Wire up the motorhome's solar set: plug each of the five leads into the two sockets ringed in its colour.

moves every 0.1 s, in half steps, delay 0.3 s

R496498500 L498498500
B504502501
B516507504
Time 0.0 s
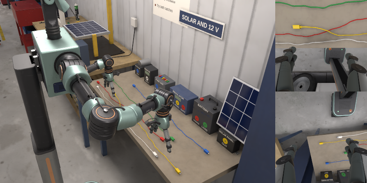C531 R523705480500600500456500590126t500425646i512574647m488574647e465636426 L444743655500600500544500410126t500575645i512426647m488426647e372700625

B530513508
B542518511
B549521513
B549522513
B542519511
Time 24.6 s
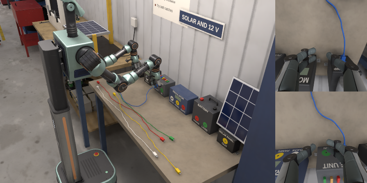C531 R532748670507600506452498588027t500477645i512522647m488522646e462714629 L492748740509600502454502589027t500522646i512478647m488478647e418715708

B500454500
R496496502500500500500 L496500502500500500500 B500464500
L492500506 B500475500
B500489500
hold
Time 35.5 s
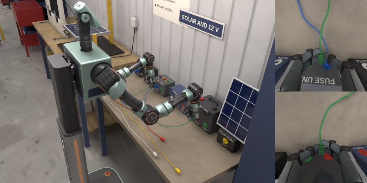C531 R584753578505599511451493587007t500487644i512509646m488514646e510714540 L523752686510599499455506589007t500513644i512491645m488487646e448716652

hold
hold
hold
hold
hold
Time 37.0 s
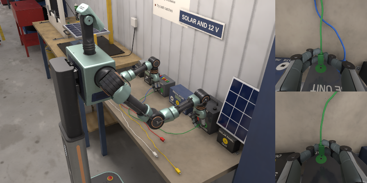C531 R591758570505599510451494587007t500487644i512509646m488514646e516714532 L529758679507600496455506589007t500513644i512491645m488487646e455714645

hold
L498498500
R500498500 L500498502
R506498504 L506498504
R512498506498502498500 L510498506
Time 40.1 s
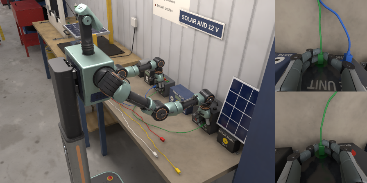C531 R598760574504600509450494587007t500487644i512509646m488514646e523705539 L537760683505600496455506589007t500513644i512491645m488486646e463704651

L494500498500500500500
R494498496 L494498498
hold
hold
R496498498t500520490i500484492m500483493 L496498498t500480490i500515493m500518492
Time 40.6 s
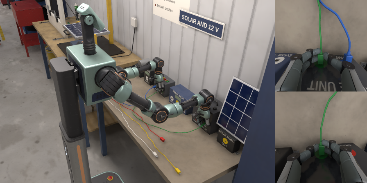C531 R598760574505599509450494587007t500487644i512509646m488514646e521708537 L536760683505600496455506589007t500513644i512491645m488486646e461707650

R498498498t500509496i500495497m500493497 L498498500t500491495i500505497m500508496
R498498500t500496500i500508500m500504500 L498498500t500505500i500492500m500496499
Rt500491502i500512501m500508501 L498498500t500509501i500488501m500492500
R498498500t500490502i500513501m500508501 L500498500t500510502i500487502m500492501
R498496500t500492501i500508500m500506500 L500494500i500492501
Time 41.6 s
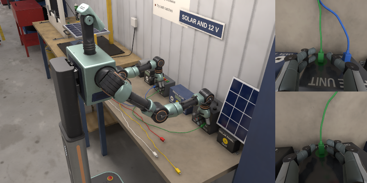C531 R598758573505599509451494587028t500477645i512522646m488522647e521707537 L536758683505600496455506589028t500523646i512478646m488478647e462706650

R463478481496502498500 L465478479506496498500
R477492487496502498500 L475490487504496500500
R492498496498500500500
hold
L500500502
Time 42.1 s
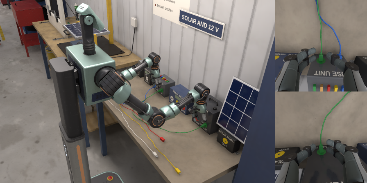C531 R590748569507600507451497587027t500477645i512522646m488522647e517713533 L529748678507600500453503588027t500523646i512479646m488478647e457713644

hold
R496496498
B497497500
B490488500
B480476500
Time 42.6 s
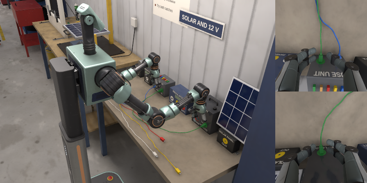C531 R590748569506600506451498587027t500477645i512522646m488522647e517713533 L529748678507600501452503588027t500523646i512479646m488478647e457713643

B471466500
B465460500
B465460500
B471466500
B478475500
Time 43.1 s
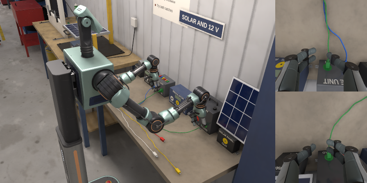C531 R587748555506600506451498587027t500477645i512522646m488522647e514713521 L526748665507600500452503588027t500523646i512479646m488478647e454714632

B489487500
hold
hold
hold
hold
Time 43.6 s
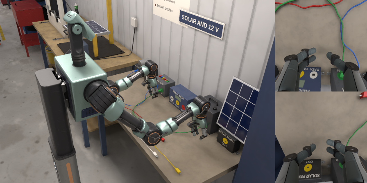C531 R583748536506600507451497587027t500477645i512522646m488522647e510713501 L522748645507600501452502588027t500523646i512479646m488478647e450713611

R496496490
hold
hold
hold
hold
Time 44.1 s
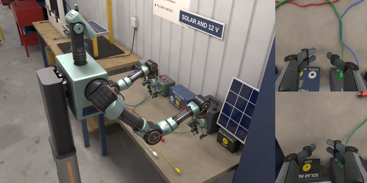C531 R583748537506600506451498587027t500477645i512522646m488522647e510713501 L522748646507600501452503588027t500523646i512479646m488478647e450713611

R496498498500502500500 L496498502500498500500
R490498490500508500500 L484498505500492500500
R485500483500516500500 L470500511500484500500
R479502477500524500500 L457502520502476498500
R473504471500530500500 L447504526502470498500
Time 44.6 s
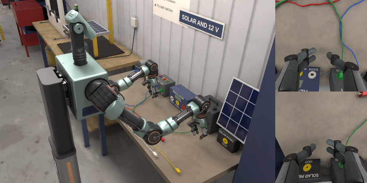C531 R583748537506600506452498588027t500477645i512522646m488522647e510713500 L522748647506600501451503587027t500523646i512479646m488478647e450713611

R471504469500532500500 L443506530502466498500
R471502467498534500500 L441504530502464498500
R471504467498534500500 L441504530502464496500
R471504465500534500500 L441506530502464496500
R471504465500534500500 L441506528502466496500
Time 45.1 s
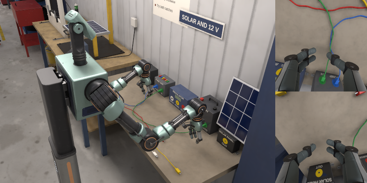C531 R577749529508600504476498597027t500477645i512522646m488522647e506717494 L509749653507600504430502572027t500523646i512479646m488478647e441719614

R471504467500534500500 L441504528502466496500
R471504467500534500500 L443504530500464496500
R471506467498536502500 L443506530500464498500
R471506467498536502500 L441506530500464500500
R473504465500534500500 L443504530498464500500
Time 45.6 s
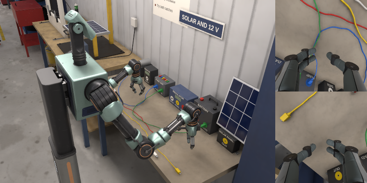C531 R569751520509600501508498600027t500477645i512522646m488522647e500721484 L494751661510599509411505545027t500523646i512479646m488478647e426724621

R473504465500534500500 L443504530498466500500
R471504465500534500500 L441506530498466500500
R471504465500534500500 L441504532498464502500
R471504467500534500500 L443504530496464504500
R473506467498536500500 L445506530496464504500
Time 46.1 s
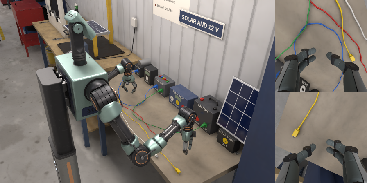C531 R562753511508600498541499591027t500477645i512522646m488522647e495723473 L478753670507599510401505512027t500523646i512479646m488478647e410724630

R473506465498534502500 L445506530498466504500
R473504465500534502500 L441504530498464504500
R473504467500534500500 L443502528498466502500
R473504467500534500500 L445504528500466502500
R475504469500530500500 L449504526500468502500
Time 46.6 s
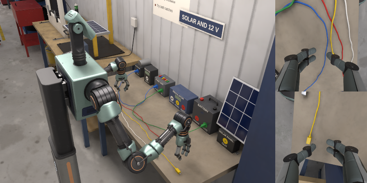C531 R554755502506600494568500573027t500477645i512522646m488522647e490721461 L463755679500600509402502478027t500523646i512479646m488478647e395718641

R481502477500524500500 L461502520500476502500
R485502483500518500500 L473502515500482500500
R492500490 L484500507
L494498502500498500500
hold
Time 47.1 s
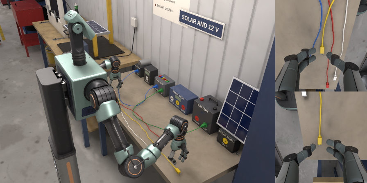C531 R548756495505600493585500552027t500477645i512522646m488522647e487715448 L450756686496600508412500452027t500523646i512479646m488478647e382709649

hold
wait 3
R500500496
L500498496
hold
hold
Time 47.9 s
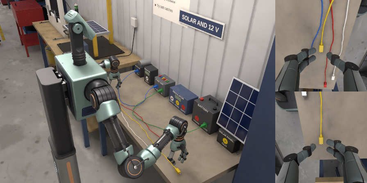C531 R548756494505600493586500551027t500477645i512522646m488522647e487714446 L449756687496600508413500450027t500523646i512479646m488478647e380708650

L498498500
R498506500500502500500 L496508500
R498520500500504500500 L496522498
R498534500500504500500 L494534496
R498544500500504500500 L494542496
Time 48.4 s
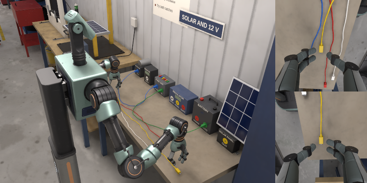C531 R548756494505600493586500551027t500477645i512522646m488522647e487714446 L449756686496600508413500450027t500523646i512479646m488478647e380708650

R496544500 L496544496500502500500
R496538500 L498540496
R498530498t500505500i500495500m500495500 L498530498t500494499i500504500m500506499
R500522498 L498522498
R500512498t500505500m500495500 L498512498i500505500m500506499
